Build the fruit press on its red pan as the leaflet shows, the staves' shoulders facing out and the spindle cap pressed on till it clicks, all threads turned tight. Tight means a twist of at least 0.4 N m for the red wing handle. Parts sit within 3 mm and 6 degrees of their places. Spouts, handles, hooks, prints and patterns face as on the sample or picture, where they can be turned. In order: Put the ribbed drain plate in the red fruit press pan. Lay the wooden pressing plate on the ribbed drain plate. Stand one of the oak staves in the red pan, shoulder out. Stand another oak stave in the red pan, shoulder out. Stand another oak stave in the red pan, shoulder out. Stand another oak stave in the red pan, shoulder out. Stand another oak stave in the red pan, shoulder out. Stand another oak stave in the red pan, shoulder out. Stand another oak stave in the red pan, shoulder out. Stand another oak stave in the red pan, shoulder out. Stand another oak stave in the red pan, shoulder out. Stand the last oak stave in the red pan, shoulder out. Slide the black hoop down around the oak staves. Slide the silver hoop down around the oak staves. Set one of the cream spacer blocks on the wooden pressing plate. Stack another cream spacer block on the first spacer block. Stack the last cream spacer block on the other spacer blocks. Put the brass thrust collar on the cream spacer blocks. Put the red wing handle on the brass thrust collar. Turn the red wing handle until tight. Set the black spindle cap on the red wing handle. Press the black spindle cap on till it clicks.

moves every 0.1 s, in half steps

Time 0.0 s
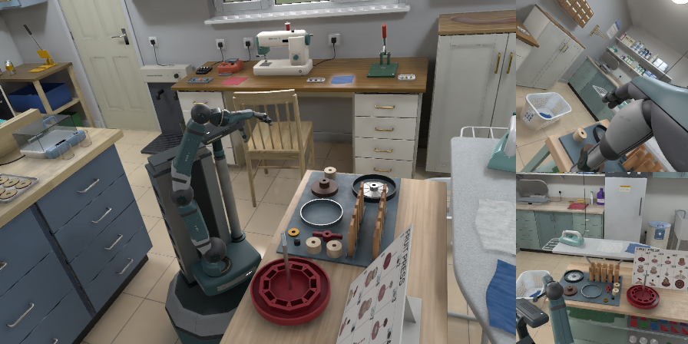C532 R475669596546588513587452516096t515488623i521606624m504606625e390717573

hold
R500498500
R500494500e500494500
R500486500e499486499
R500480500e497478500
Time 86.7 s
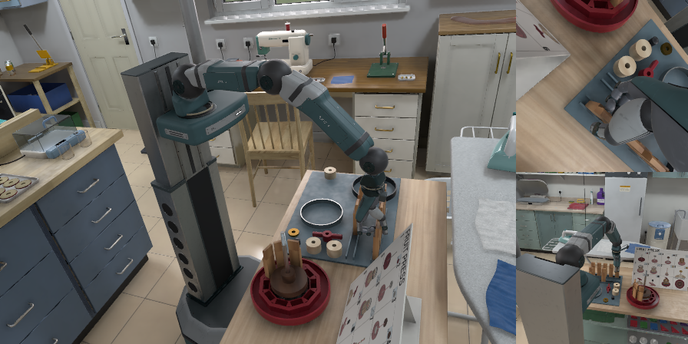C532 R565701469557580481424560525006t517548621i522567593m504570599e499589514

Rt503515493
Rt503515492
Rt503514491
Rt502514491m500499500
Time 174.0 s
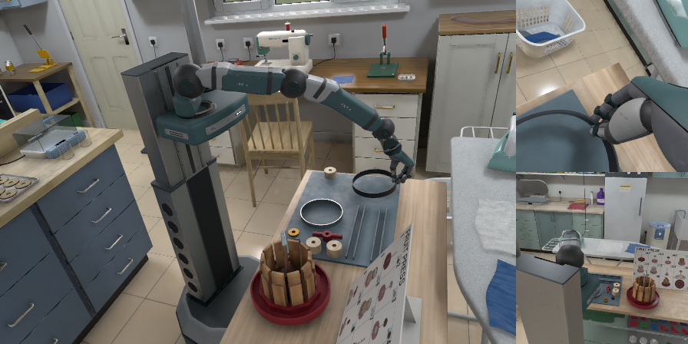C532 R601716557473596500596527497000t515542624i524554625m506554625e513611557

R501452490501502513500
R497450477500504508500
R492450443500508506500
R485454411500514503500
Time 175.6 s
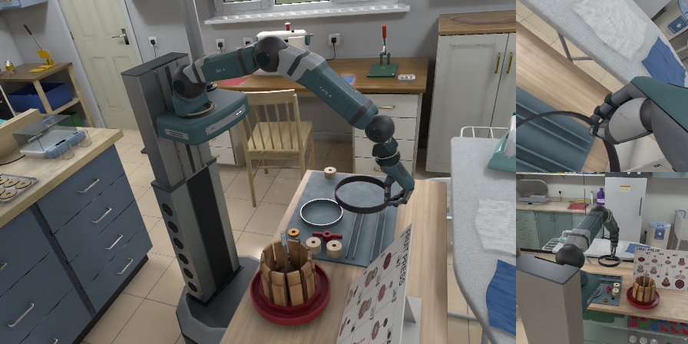C532 R570679476468593517581536453000t515542624i524554625m506554625e498574519

R424454401501520501500
R418454403501520501500
R414454408503520503500t501516493
R410456409503520503500
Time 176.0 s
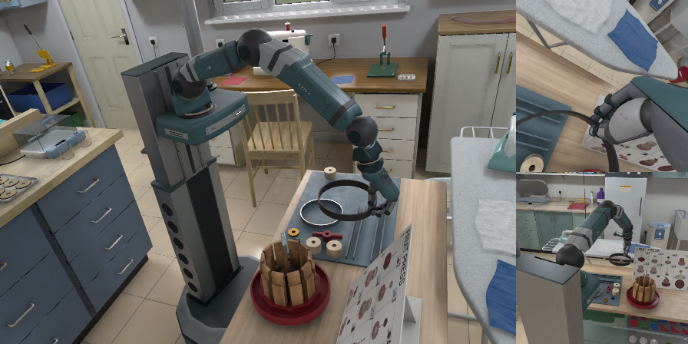C532 R552669456470593523572537441000t515542624i524554625m506554625e488566510

R406456413503520503500
R406456419501520501500
R411460430501518501500
R417468439501516501500
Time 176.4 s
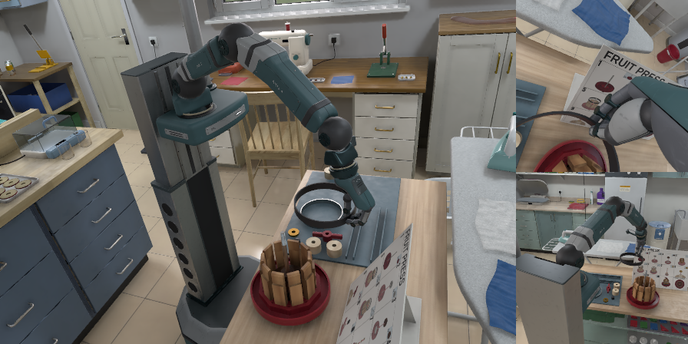C532 R533660440473592527562538432000t515541624i524553625m506554625e478560504

R425480447501514501500
R428498453503514503500
R421524454503514503500
R413548451501516501500
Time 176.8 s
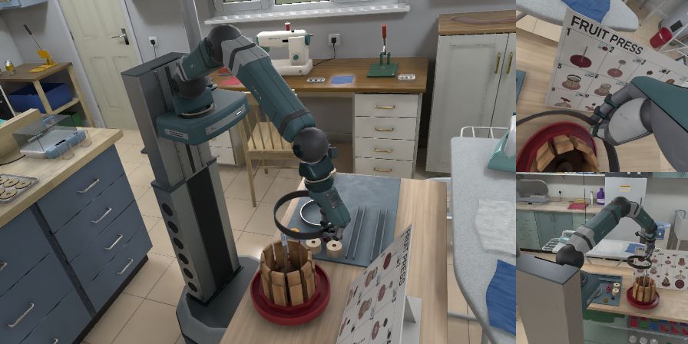C532 R517662430475592531554540426000t515541624i524553625m506554625e470559499

R413568454501516501500
R422578461501514501500
R451572476501508501500
R476558490500504500500
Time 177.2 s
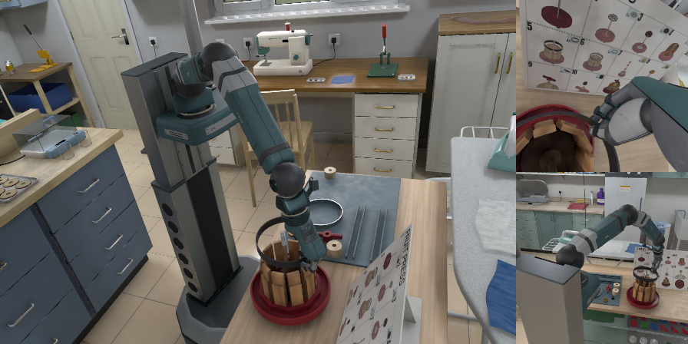C532 R504678423477591534547541422000t515541624i524553625m506554625e465567491

R493532499
hold
hold
hold
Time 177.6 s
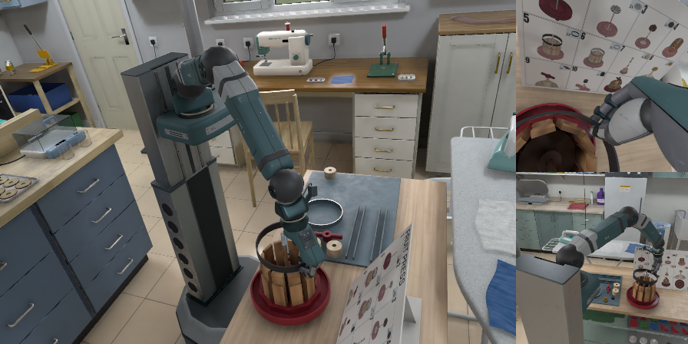C532 R503680423478592534547540421000t515541624i524553625m506553625e465569490

R500502500497498500500
R501506501493496499500
R500506503492494497500t500516494
R500506503492494497500
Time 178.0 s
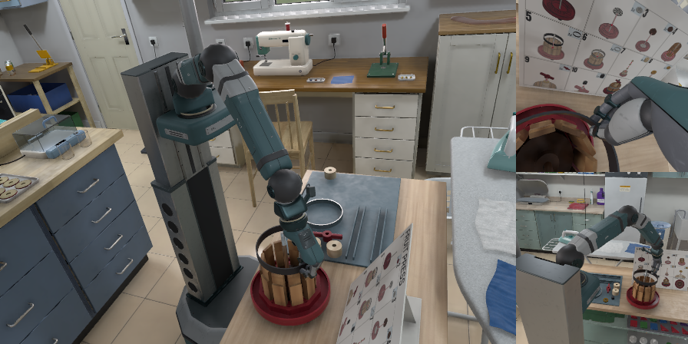C532 R503682423478593528550535421000t515541624i524553625m506554625e465568491

R501506501492494497500
R500508503492496497500
R500512503494496497500
R500516500
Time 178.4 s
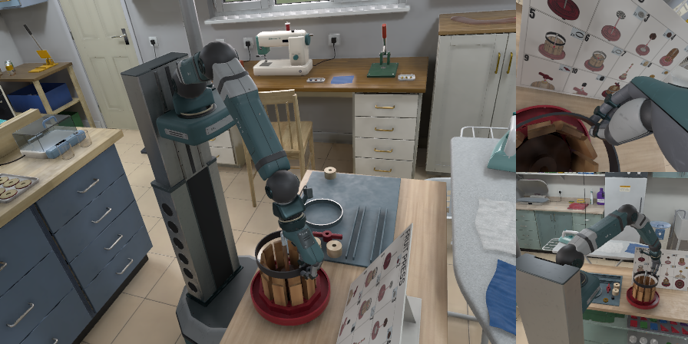C532 R504684423479595522553530421000t514541624i524553625m506554625e465567491

R500518500500498500500
R500520500
R499518501
R499518501500500500500
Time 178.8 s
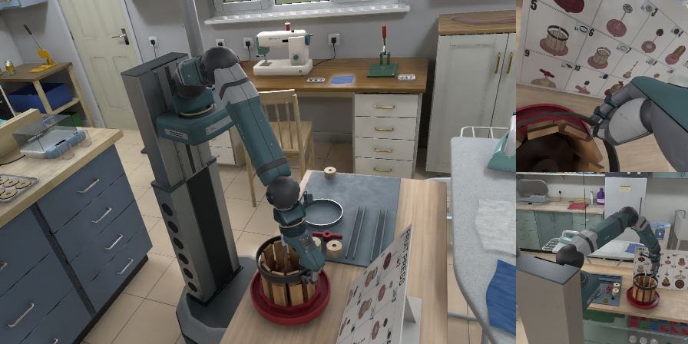C532 R503688424479595522554530421000t514541624i524553625m506554625e466569490

R497516503
R497514506
R497512506
R497512506
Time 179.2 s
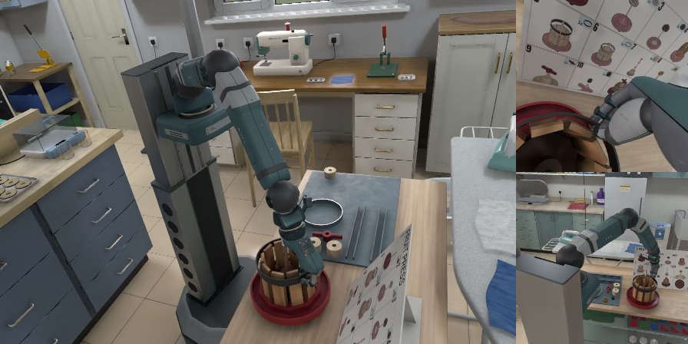C532 R503692424479595522554530421000t514541624i524553625m506554625e466571490

R497512503
R499512501
R501512499
R501510496
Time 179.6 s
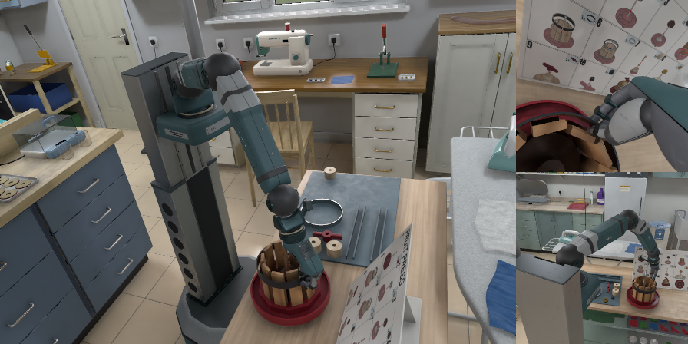C532 R503695425479595522554530421000t514541624i524553625m506554625e466573489

R503506494
R504504493
R504506493
R503508494
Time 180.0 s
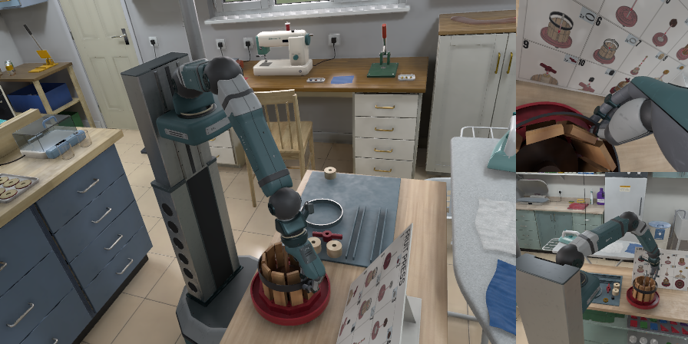C532 R504696423479595522554530421000t514541624i524553625m506554625e466576489

R501512499
R500510500501500501500
R500506500
hold
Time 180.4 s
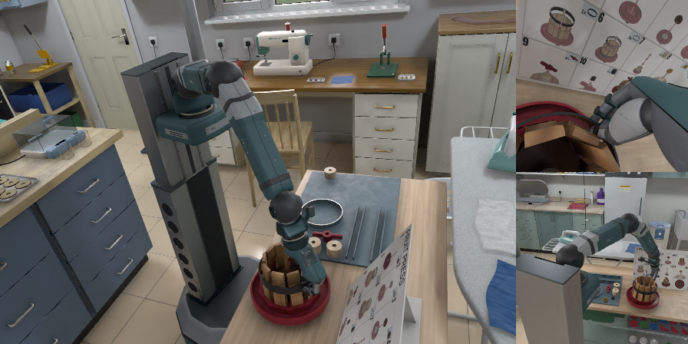C532 R504698423479595522554530421000t514541624i524553625m506554625e467578488

hold
hold
R497508503501500501500
R497518506
R497524506504500501500
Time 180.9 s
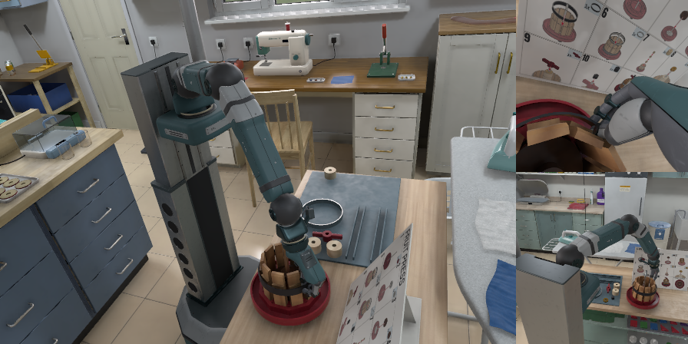C532 R503701424479595523554531422000t514541624i524553625m506554625e467579488

R499526504
R497530503
R499532501
R499532501
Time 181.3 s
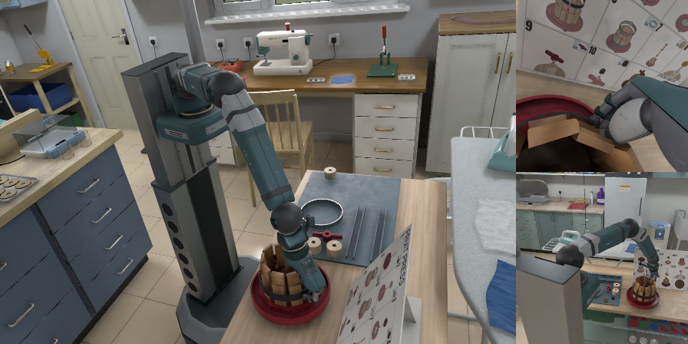C532 R503707424478595524553532422000t514541624i524553625m506554625e467584487

R500530500500500500500
R499526501
R497518503
R497510503
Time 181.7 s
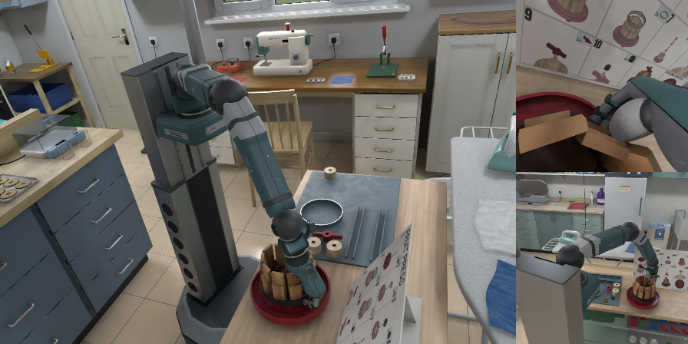C532 R503712424478595524553532422000t514541624i524553625m506554625e468589486

hold
hold
R497504503t501512496i499495499m500493497
Rt501504499i500498500m500498499
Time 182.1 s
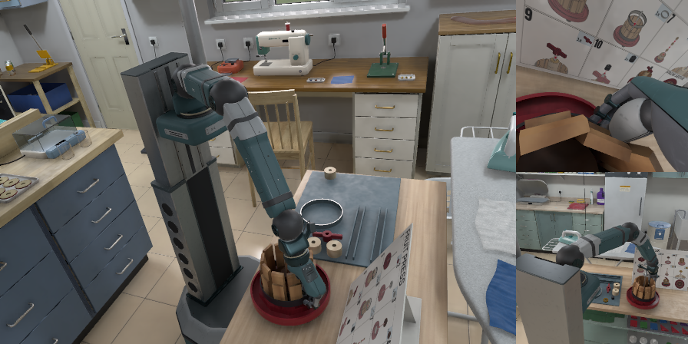C532 R503712424478595524553532422000t514541624i524553625m506554625e468589486

R497504500t500499500i500501500m500501500
Rt500497500i500503500m500503500
R496502499t500496500i500505500m500506500
R497500497t502492500i500509500m500507500
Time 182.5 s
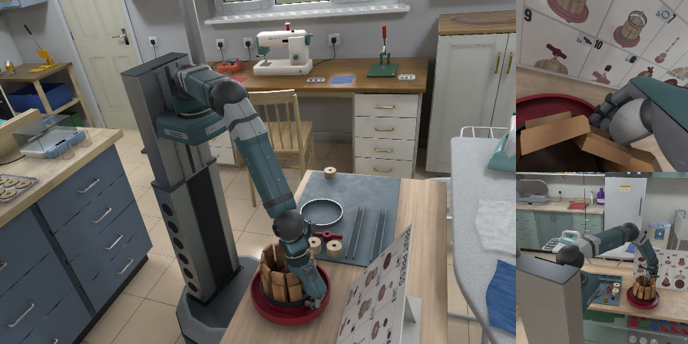C532 R504712424478594525553533422005t512538624i524557625m506558625e468590486

R497500494t503492500i500505500m500505500
R497496494t504492499
R496484496t504493500
R497472497t504495500
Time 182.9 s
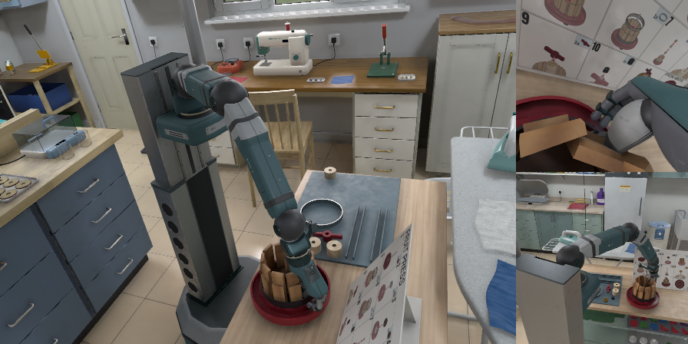C532 R504710423478594525553533422016t514530624i524561625m506562625e468590486

R499462496
R499456493
R499450493t502499501
R497444497t501501501
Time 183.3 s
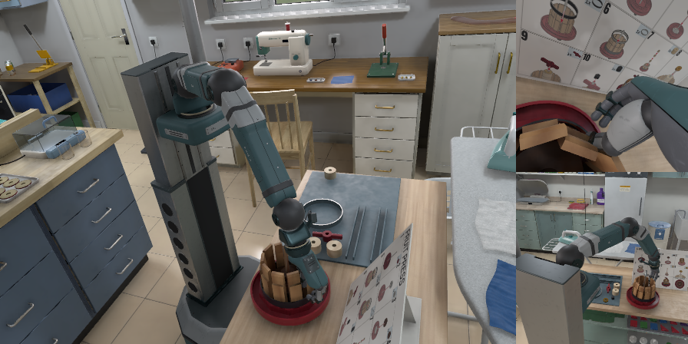C532 R505701422478595524553532422018t517528624i524561625m506562625e467583487

R499436499t499503500
R500432500t498504500
R500430500
R500434500
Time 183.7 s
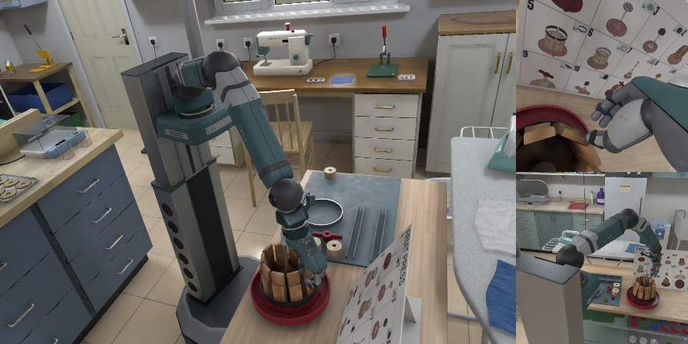C532 R504686422478595524553532422014t515532624i524561625m506562625e466572490

R500458500
hold
hold
hold
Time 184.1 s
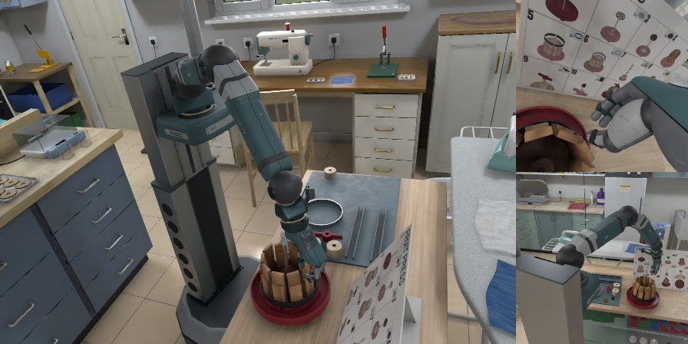C532 R504683422478595524553532422014t515532624i524561625m506562625e465568491

hold
hold
hold
R500502500
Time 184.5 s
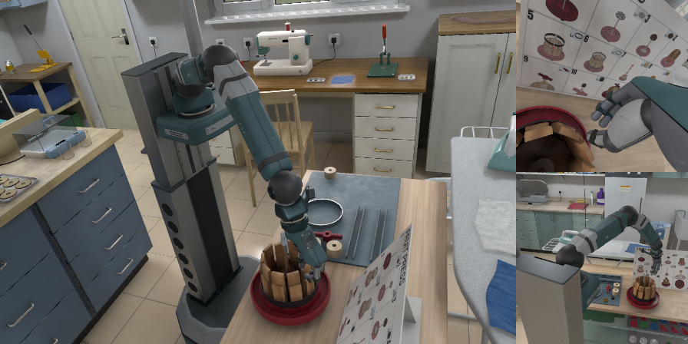C532 R504683422478595524553532422014t515532624i524561625m506562625e465568491

R500514500
R500528500
R500536500
R500536500
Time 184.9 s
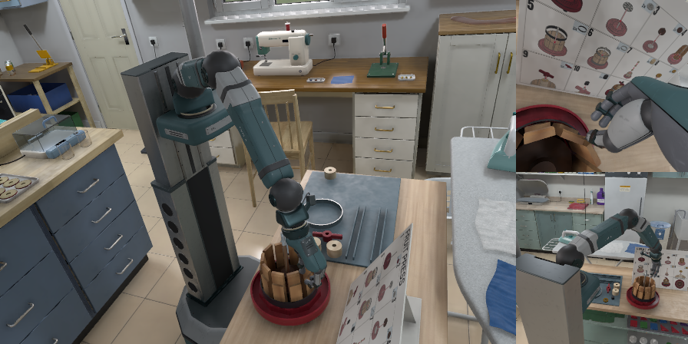C532 R504689422478594524553533422014t515532624i524561625m506562625e466572490

R500536500
R500536500
R500536500
R500536500
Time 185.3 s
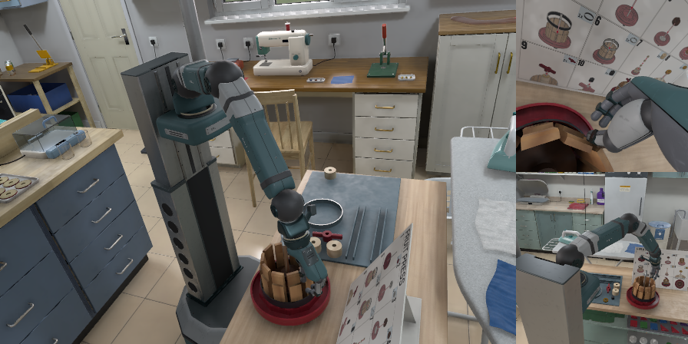C532 R504696422478594524553533422014t515532624i524561625m506562625e467578488

R499536501
R500534500
R499532501
R500526503
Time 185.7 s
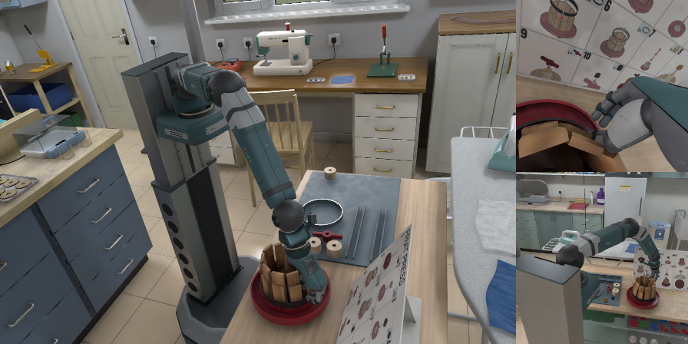C532 R504704422478594524553533422014t515532624i524561625m506562625e467584487

R500520503
R500518503
R497518503
R497516503
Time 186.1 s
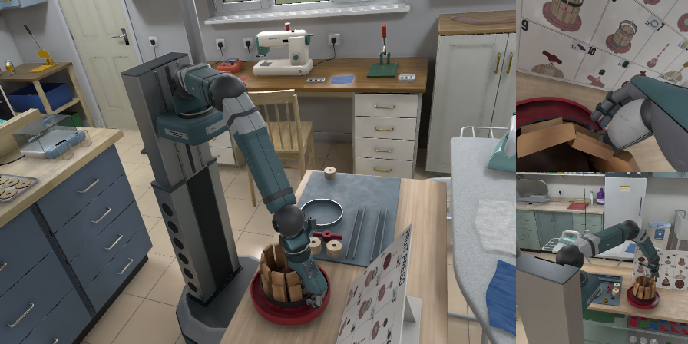C532 R504708423478594524553533422014t515532624i524561625m506562625e468587487

R499514501
R499514501
R500514500
R500512500
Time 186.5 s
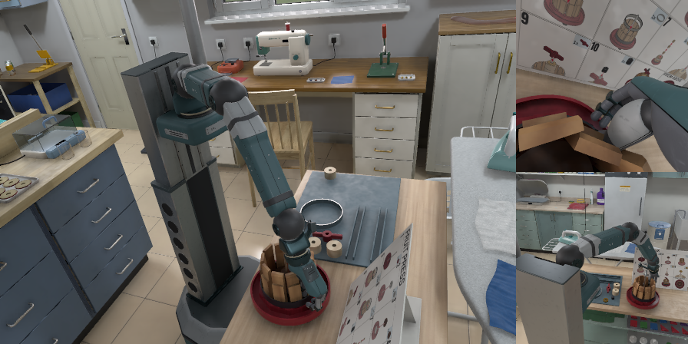C532 R504711423478594524553533422014t515532624i524561625m506562625e468589486

R500508500
hold
Rt501499500
hold
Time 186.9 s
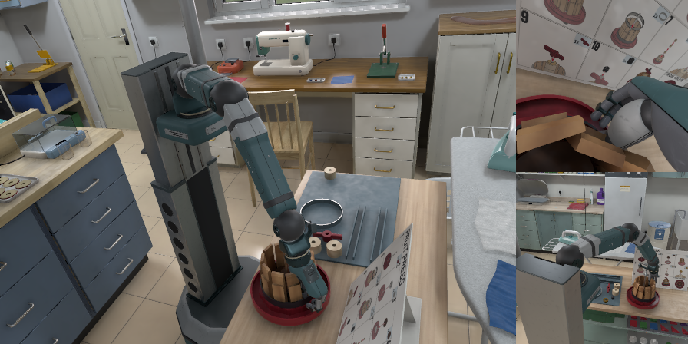C532 R504711423478594524553533422014t515532624i524561625m506562625e468590486

Rt501504500i500496500m500495500
R499502501
R497502503t500505500i500496500m500495500
R496502504t500505500i500495500m500495500
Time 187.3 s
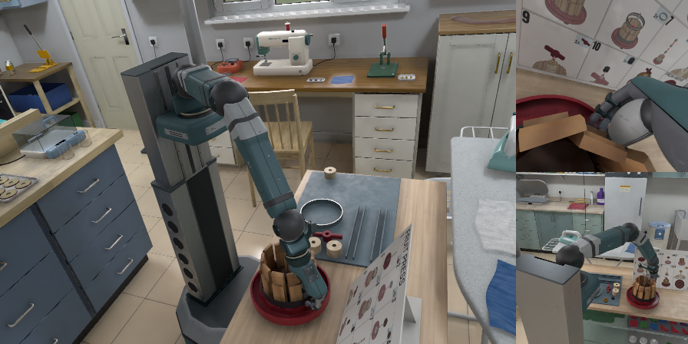C532 R504711424478594524553533422006t514536624i524557625m506556625e468590486

R494504503t501505500m500495500
R494506503t501505500i500495500m500495500
R493506504t502502500m500499500
R494506506t502506498i499498499m500498498
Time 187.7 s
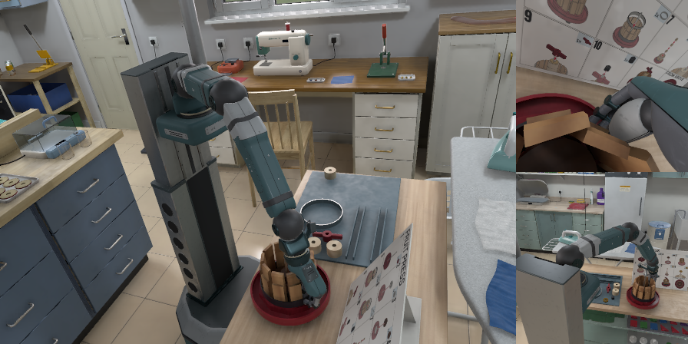C532 R503712424478595524553532422000t514538625i524553626m506553626e468589486

R494506506t503512495i498496498m500495497
R493506504t503516494i498494497m500493496
hold
Ri499493497m499492496
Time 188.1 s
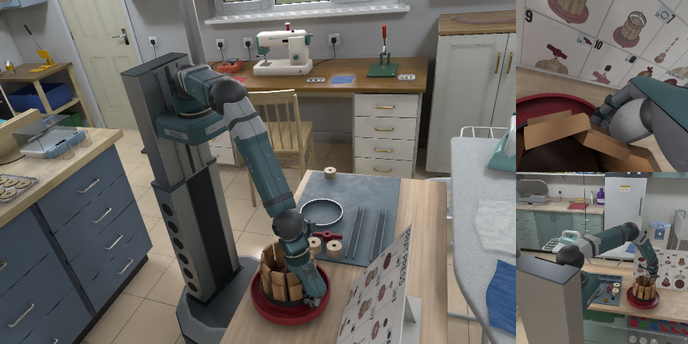C532 R504712424478594525553533422000t513540624i523552625m507553625e468589486

hold
Rt504515494
hold
Rt504515495i498495498
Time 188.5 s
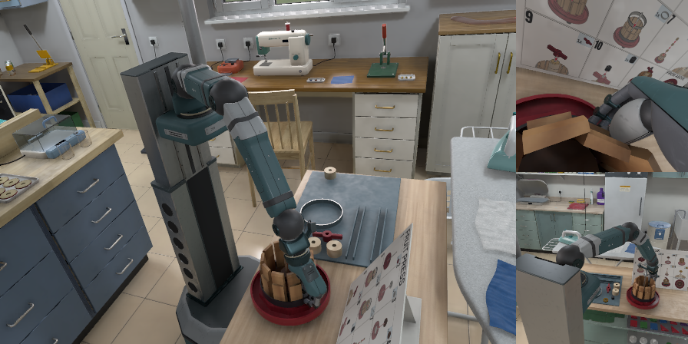C532 R504712425478594525553533422000t513540624i524552625m506553625e468589486

Rt502507498i499498499m500496498
R490508501t500499500i500501500m500501500
Rt500498500i501502500m500503500
R490506499t500496500i501504500m500505500
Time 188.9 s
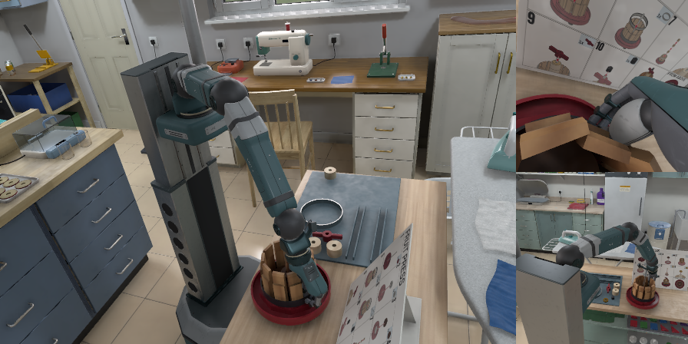C532 R504712425478594525553533422000t512539624i524553625m507554625e468589487

R490506496t501493500i500507500m500508500
R492504494t503492500i500507500
R492502494t504492501
R493500493t504493501i500502501
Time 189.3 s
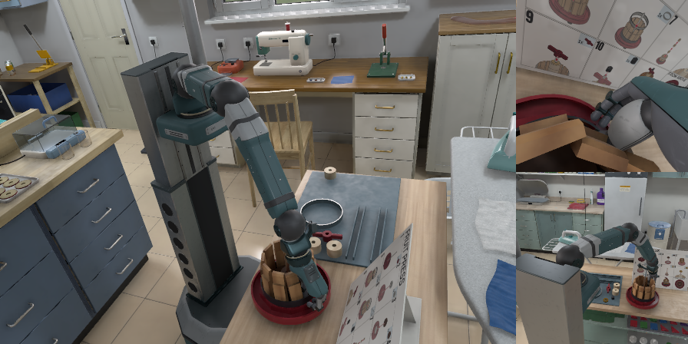C532 R504712424478594525553533422014t515532624i524561625m507561625e468590486

R494490494
R496478496
R497466494
R501460493
